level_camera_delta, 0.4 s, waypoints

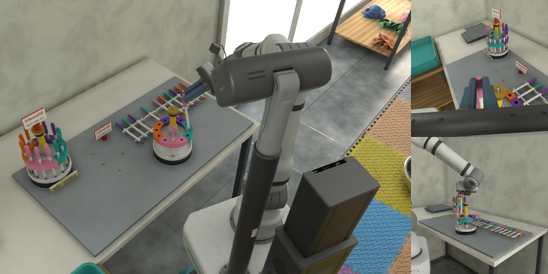R -10 762 935, -81 42 -42, -43 8 90, 9. Base. Camera 1033, 4 70 71, 100 -6 0

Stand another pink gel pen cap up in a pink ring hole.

R497513475502491516497 B500500500
